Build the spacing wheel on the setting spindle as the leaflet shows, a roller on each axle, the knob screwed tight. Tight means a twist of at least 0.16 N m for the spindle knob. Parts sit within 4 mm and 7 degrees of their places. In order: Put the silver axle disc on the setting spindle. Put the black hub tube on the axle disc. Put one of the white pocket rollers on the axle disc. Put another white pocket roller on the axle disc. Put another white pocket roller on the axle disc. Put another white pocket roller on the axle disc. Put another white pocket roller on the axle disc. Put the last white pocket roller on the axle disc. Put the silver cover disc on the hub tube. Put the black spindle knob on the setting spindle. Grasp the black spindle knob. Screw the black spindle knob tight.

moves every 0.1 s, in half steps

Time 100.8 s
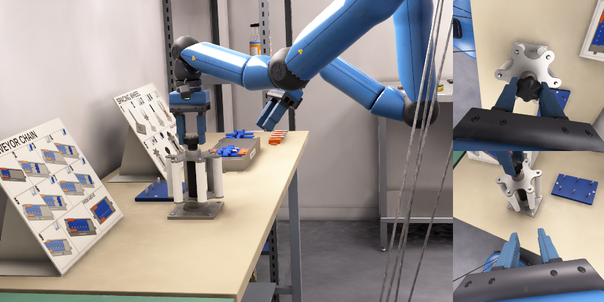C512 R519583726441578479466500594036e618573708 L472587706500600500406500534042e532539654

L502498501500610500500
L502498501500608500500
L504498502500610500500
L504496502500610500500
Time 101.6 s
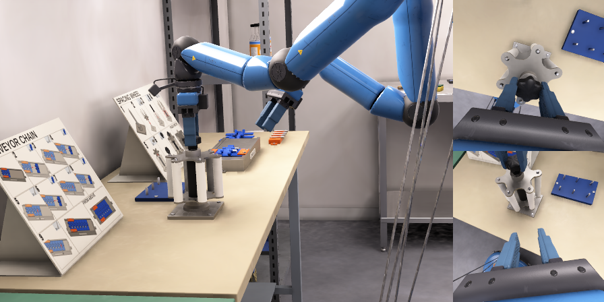C512 R519583726441578479466500594036e618573708 L472587706500600500511500599042e532539654

hold
L503496499500498500512
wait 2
L504496502500500500500
hold
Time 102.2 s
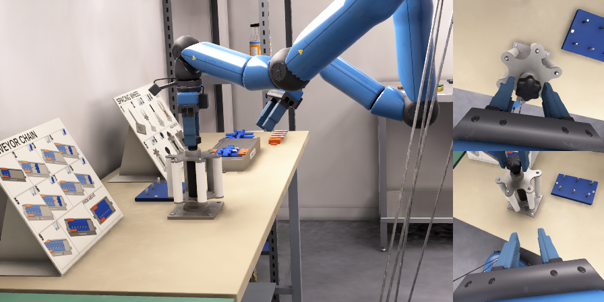C512 R519583726441578479466500594036e618573708 L473587707500600500511500599054e532539654

L501500498
L499502497500492500500
L498502499500454500500
L500500500500412500500
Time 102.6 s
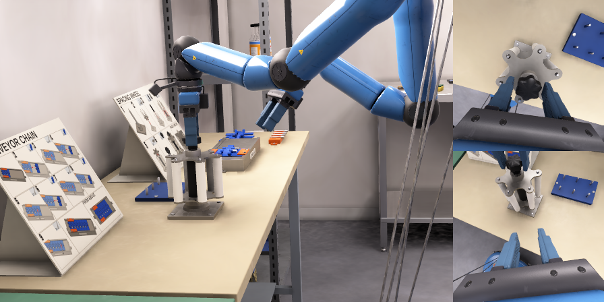C512 R519583726441578479466500594036e618573708 L473587707500600500496500600054e532539654

L502498501500394500500
L503498499500390500500
L500498500500390500500
L500500500500390500500
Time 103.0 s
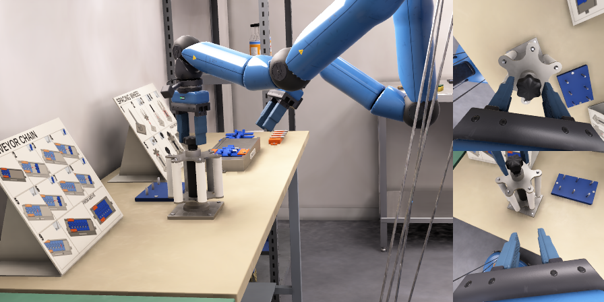C512 R519583726441578479466500594036e618573708 L473587707500600500424500565054e532539654

L500500500500390500500
L501500498500392500500
L500500500500392500500
L500500500500390500500
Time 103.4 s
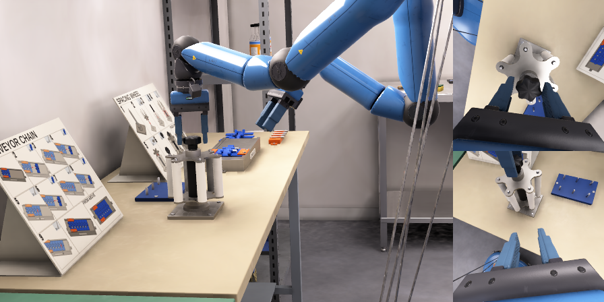C512 R519583726441578479466500594036e618573708 L473587707500600500401500487054e532539654

L500498500500390500500
L501498498500390500500
L500500500500392500500
L500500500500392500500
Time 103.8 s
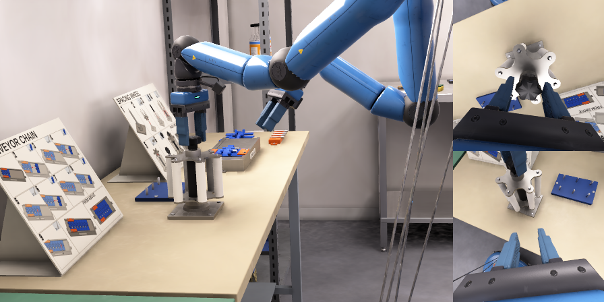C512 R519583726441578479466500594036e618573708 L473587706500600500443500418054e532538654

L500498500500390500500
L502500501500390500500
L502500501500390500500
L501500498500392500500
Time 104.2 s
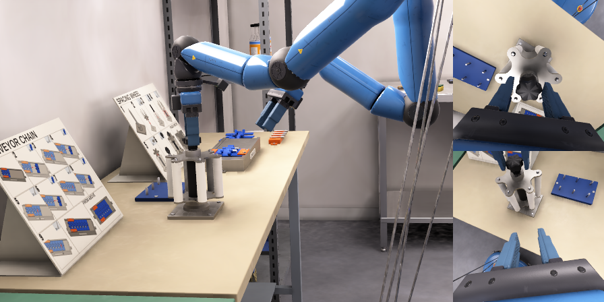C512 R519583726441578479466500594036e618573708 L473587707500600500524500403054e532538655

L501500498500392500500
L500500500502398501500
L500498500502436501500
L500498500
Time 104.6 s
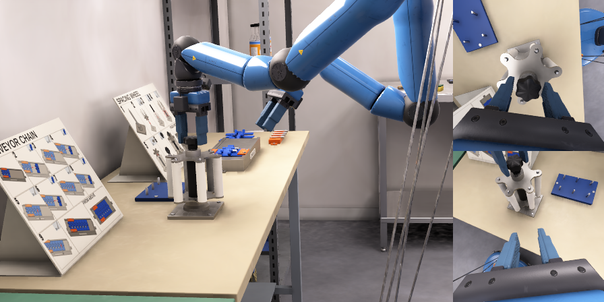C512 R519583726441578479466500594036e618573708 L473587706500600501580500440054e532539654

hold
L500500500500500500477
hold
hold
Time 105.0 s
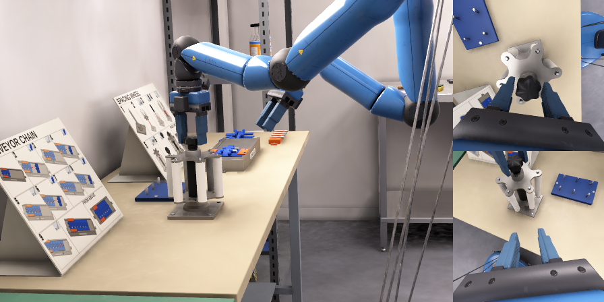C512 R519583726441578479466500594036e618573708 L473587707500600501581500441044e532539654

L500498500
L500498500500508500500
L500498500500548500500
L500498500500588500500
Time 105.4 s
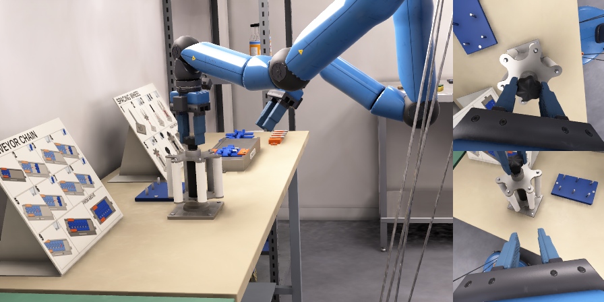C512 R519583726441578479466500594036e618573708 L473587707500600501571500429041e532539654

L500498500500606500500
L500498500500608500500
L500498500500610500500
L500498500500610500500
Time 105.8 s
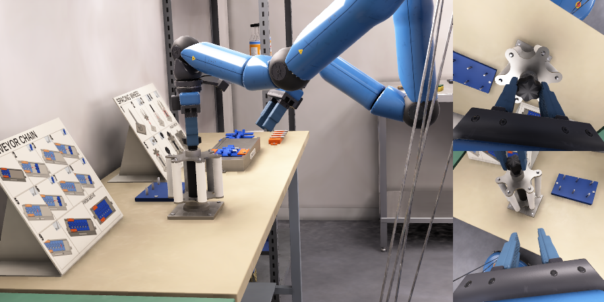C512 R519583726441578479466500594036e618573708 L473587706501600500496500400041e532539654

L500498500500608500500
L500498500500610500500
L500498500500610500500
L502498501500610500500
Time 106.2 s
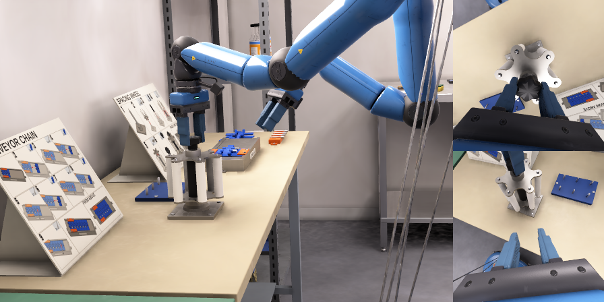C512 R519583726441578479466500594036e618573708 L473587706501600500423500436041e532538654

L502498501500610500500
L502498501500610500500
L502498501500610500500
L502498501500608500500
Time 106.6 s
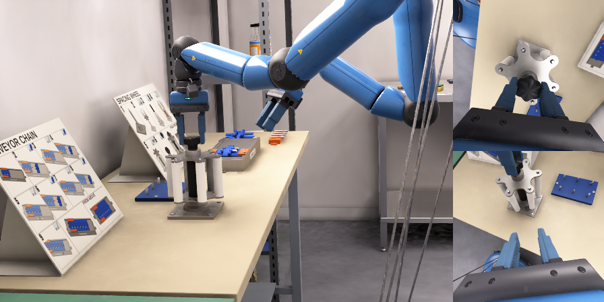C512 R519583726441578479466500594036e618573708 L472587706500600500401500514041e532539654

L502498501500608500500
L502498501500610500500
L502498501500610500500
L502498501500610500500
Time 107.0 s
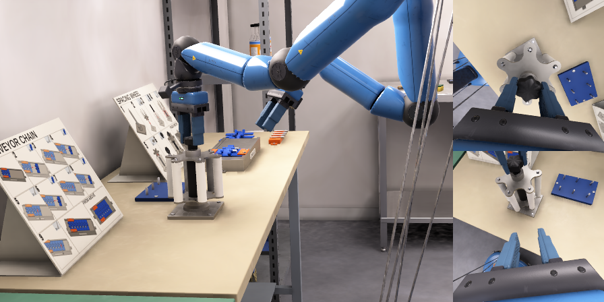C512 R519583726441578479466500594036e618573708 L472587706500600500444500583041e532539654

L502496501500610500500
L502496501500602500500
L502496501500562500500
L502496501500522500500
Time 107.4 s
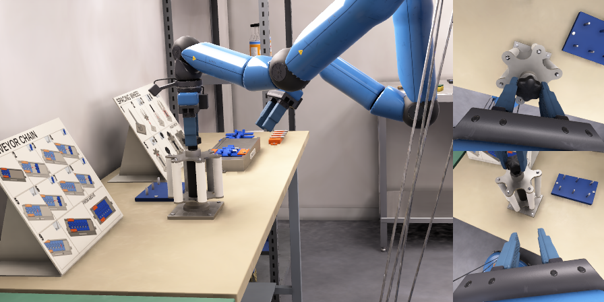C512 R519583726441578479466500594036e618573708 L472587706499600500509500600041e533539654

hold
hold
L502496501500500500512
hold
hold
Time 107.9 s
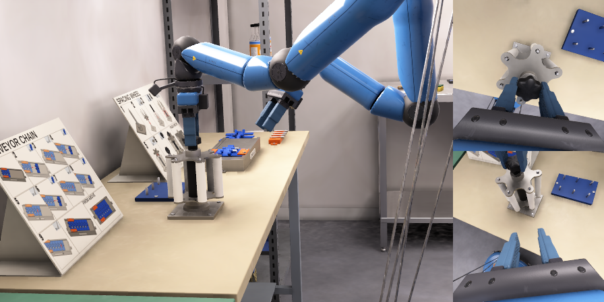C512 R519583726441578479466500594036e618573708 L472587707499600500511500599044e533539654

hold
L503500499500492500500
L501502498501452498500
L501502498501412498500
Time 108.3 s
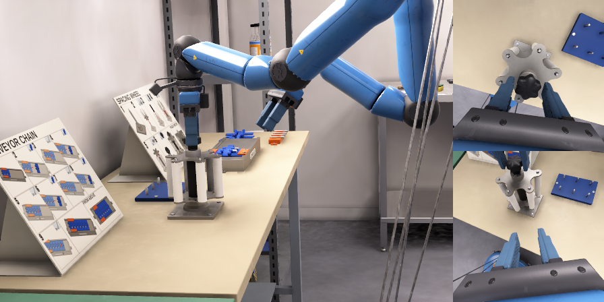C512 R519583726441578479466500594036e618573708 L473587707500600500496500600053e533539654

L498500499500394500500
L500500500500390500500
L502498501500390500500
L503498499498392499500
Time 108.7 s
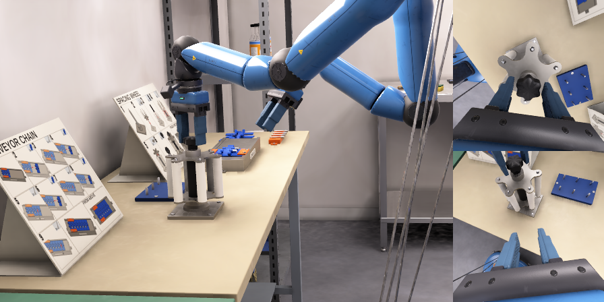C512 R519583726441578479466500594036e618573708 L473587707500600500424500565053e532539654

L500500500498392499500
L500500500500390500500
L500500500500390500500
L501500498500390500500
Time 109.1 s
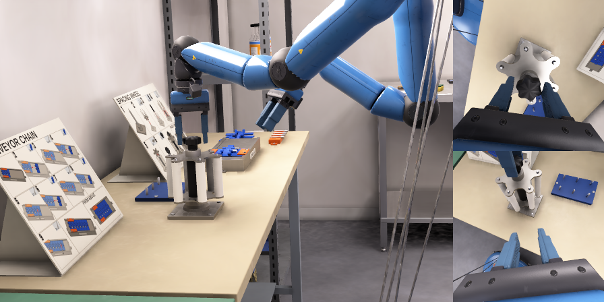C512 R519583726441578479466500594036e618573708 L473587707500600500401500487053e532538654

L500498500500392500500
L500500500500392500500
L500498500500390500500
L501500498500390500500
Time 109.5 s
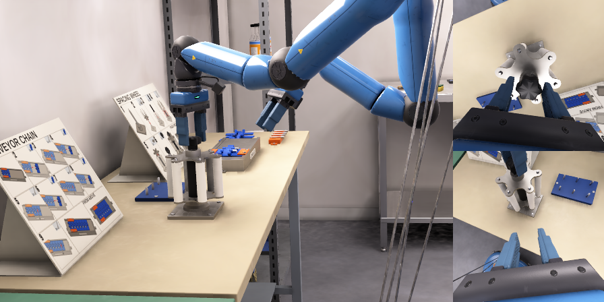C512 R519583726441578479466500594036e618573708 L473587707500600500444500417053e532538654

L500500500500390500500
L500500500500392500500
L500498500500392500500
L500500500500390500500
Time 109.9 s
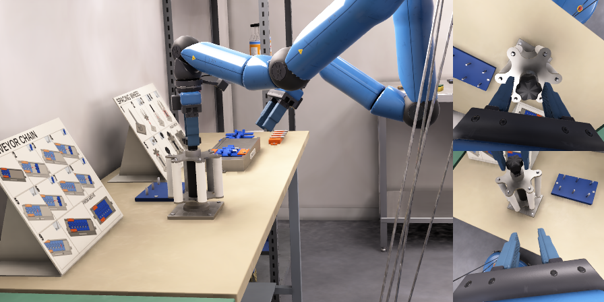C512 R519583726441578479466500594036e618573708 L473587707500600500524500403053e532538654

L500500500500390500500
L501498498500400500500
L501498498500438500500
hold
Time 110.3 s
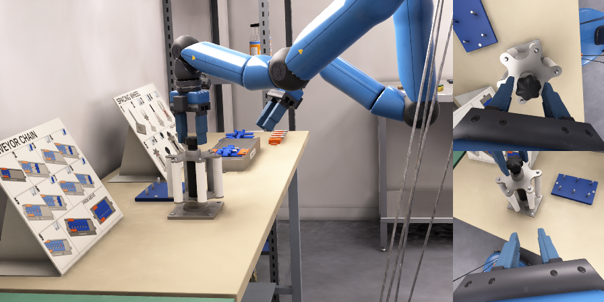C512 R519583726441578479466500594036e618573708 L473587706500600500580500440053e532539654

hold
L502500501500500500477
hold
hold
hold
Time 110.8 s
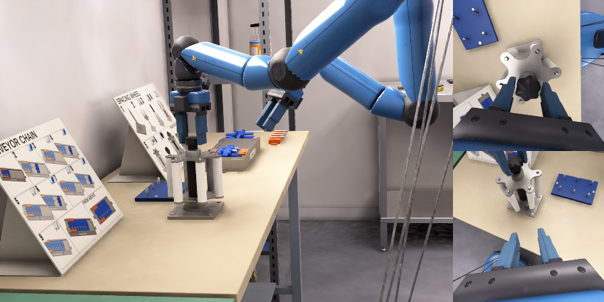C512 R519583726441578479466500594036e618573708 L473587707500600500581500441043e532539654

hold
hold
L500498500500508500500
L500498500500546500500
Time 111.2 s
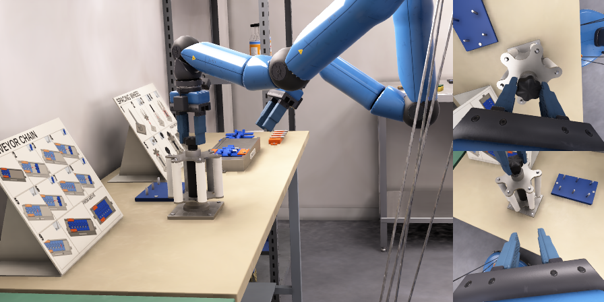C512 R519583726441578479466500594036e618573708 L473587707500600500576500435042e532539654

L500498500500588500500
L500498500500606500500
L500498500500608500500
L500498500500610500500
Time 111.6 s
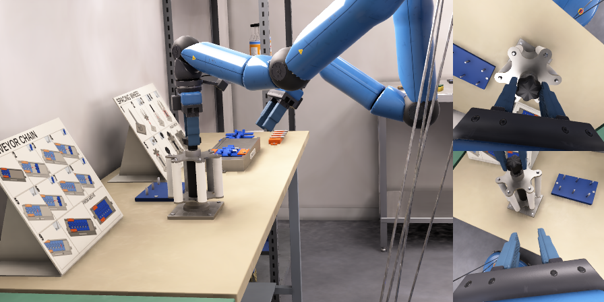C512 R519583726441578479466500594036e618573708 L473587706500600500507500400042e532539654

L500498500500610500500
L500498500500610500500
L500498500500610500500
L500498500500608500500
